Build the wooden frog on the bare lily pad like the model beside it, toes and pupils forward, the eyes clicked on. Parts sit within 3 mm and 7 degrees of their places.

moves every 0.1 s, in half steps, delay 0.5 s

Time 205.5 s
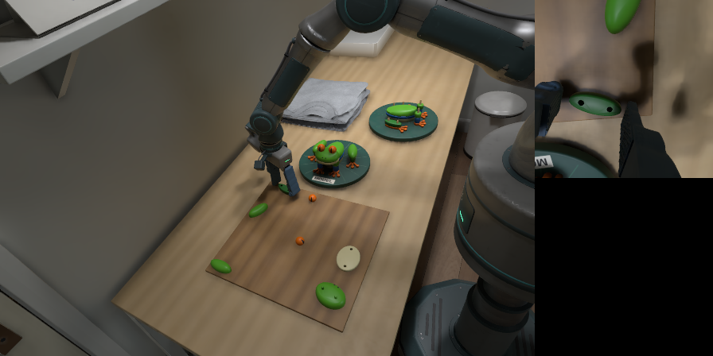C541 R474679446494600506435492576067e539547417

hold
hold
hold
hold
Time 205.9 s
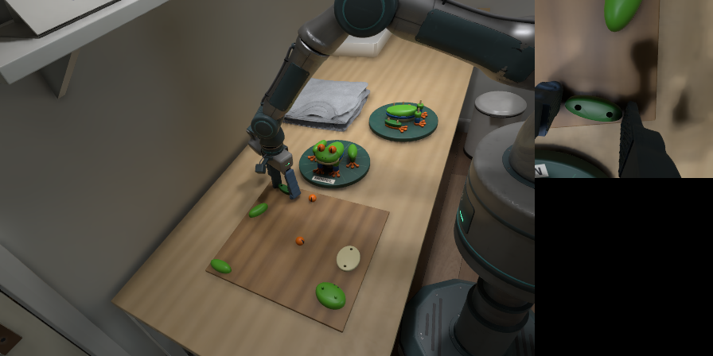C541 R474682446494600506435491576067e538548418

R502498500500500500495
hold
hold
R502476500
R500452500
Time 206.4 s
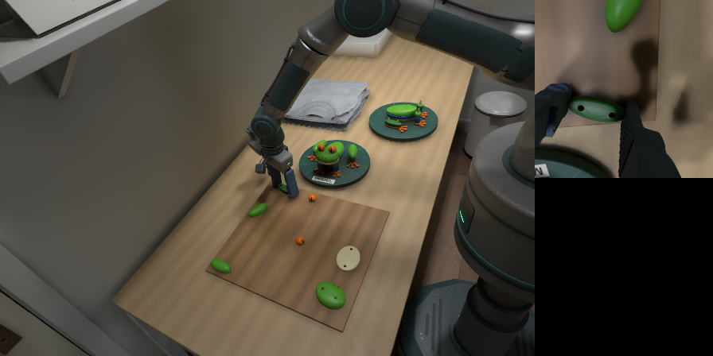C541 R474682446494600506435492576059e538548418

R500420500500494500500
R502400500500488500500
R506386502500486500500
R516390509500486500500
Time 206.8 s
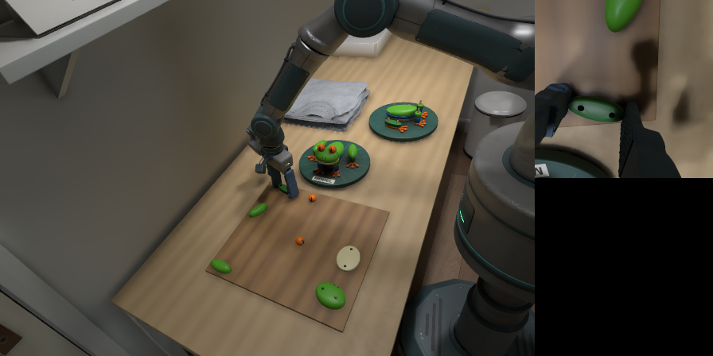C541 R475681446495600506435492576058e538548418

R543420530500486498500
R572452551500486498500
R589480564500486500500
R595492568500484500500
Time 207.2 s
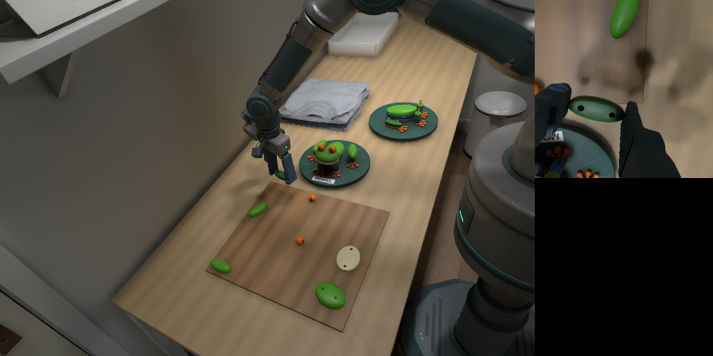C541 R474664446493600506431491572058e543539416

R595498568500484498500
R595498566500486498500
R595498566500486500500
R595496566500486500500
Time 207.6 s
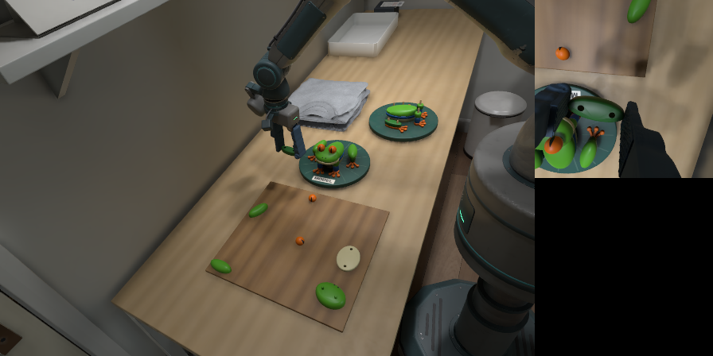C541 R485650454493600506424491565058e553526417

R595496566500486498500
R595498566500486498500
R595500566500486498500
R593498566502486500500
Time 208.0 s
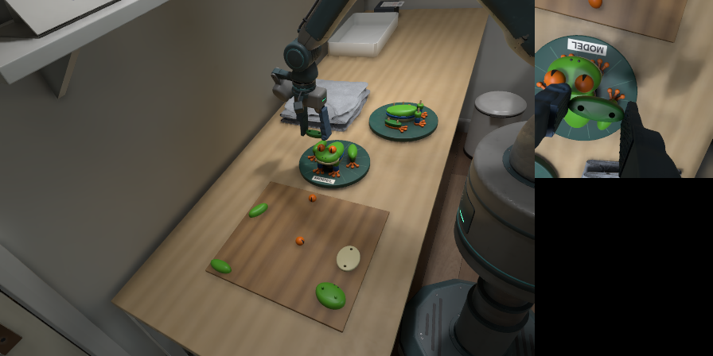C541 R504650468492600504417491556058e564520424

R593502564502484500500
R595508564502484500500
R593514564500486498500
R593516564500486498500
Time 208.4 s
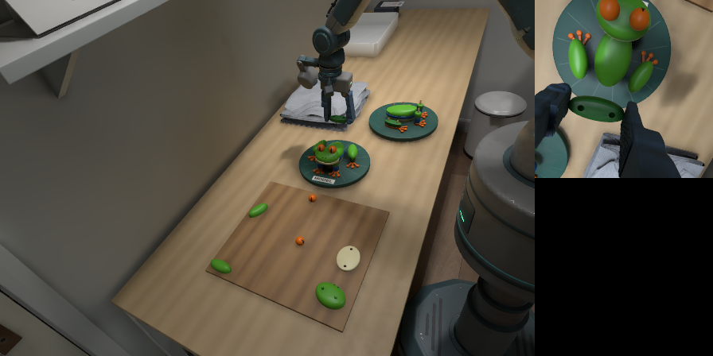C541 R524650482492600503412492547058e574518432

R591520564502486498500
R593522564502486500500
R593522564502486500500
R591526562500486500500
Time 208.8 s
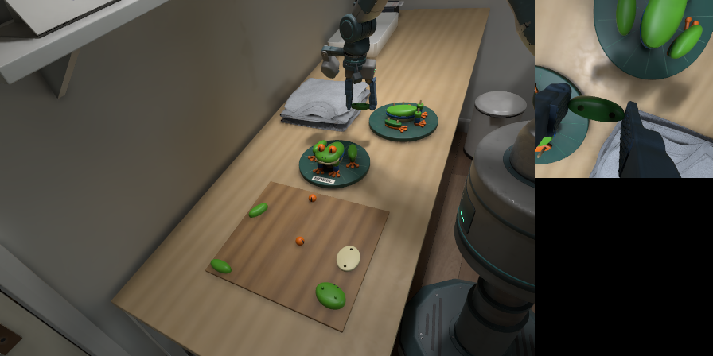C541 R544651497491600502407491537058e584517440

R585534558500486498500
R574542549502486498500
R550542532502490500500
R525536513
